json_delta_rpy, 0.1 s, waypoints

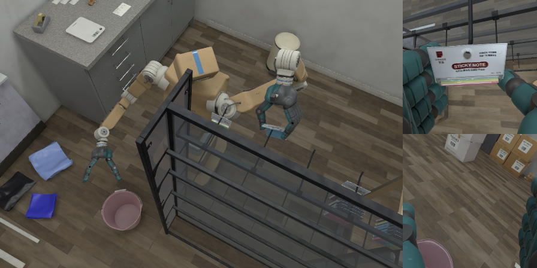R 629 -264 753, 81 54 -23, 59 -72 38, 156, tips 0 -96 181, 43 93 184, 14 93 184, -14 93 184, -43 93 184. L 234 478 1397, 57 27 -78, -1 -94 -34, 75, tips 0 52 180, 43 -48 183, 14 -48 183, -14 -49 183, -43 -48 183. Camera 895 418 2385, -44 -17 -88, -46 88 6

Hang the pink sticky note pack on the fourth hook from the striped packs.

{"right": {"position": {"x": -0.1, "y": 0.2, "z": -0.5}, "rotation": {"roll": 0.1, "pitch": -0.1, "yaw": 0.0}}, "left": {"position": {"x": 6.8, "y": 0.1, "z": -4.2}, "rotation": {"roll": 0.3, "pitch": -0.2, "yaw": 0.1}, "grip": 0.39, "thumb": {"thumb_x": 0.0, "thumb_y": -11.0, "thumb_z": -1.6}, "index": {"index_x": 0.0, "index_y": 4.7, "index_z": -0.6}, "middle": {"middle_x": 0.0, "middle_y": 4.7, "middle_z": -0.6}, "ring": {"ring_x": 0.0, "ring_y": 4.9, "ring_z": -0.6}, "little": {"little_x": 0.0, "little_y": 4.7, "little_z": -0.6}}}
